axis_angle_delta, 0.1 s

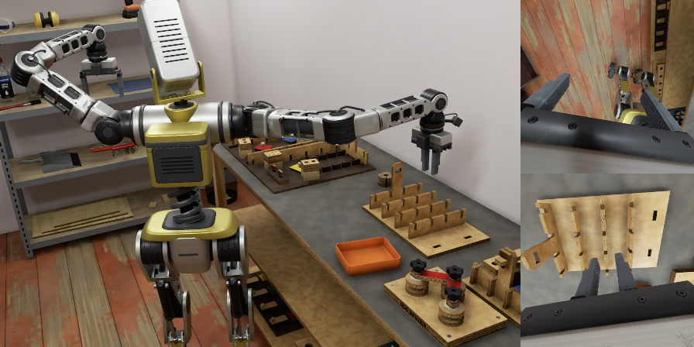R -39 -732 1041, 1 -3 -100, -84 -54 1, 25. L 318 316 1221, 0 0 -100, 0 -100 0, 110. Base. Camera -1530 -288 1713, 91 4 -41, 2 -100 -6

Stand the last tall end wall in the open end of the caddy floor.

right position: 5.5 1.5 1.1; rotation: -0.12 -0.14 0.98 8.4
left position: 0.0 0.0 0.0
base: 0.0 0.0 0.0
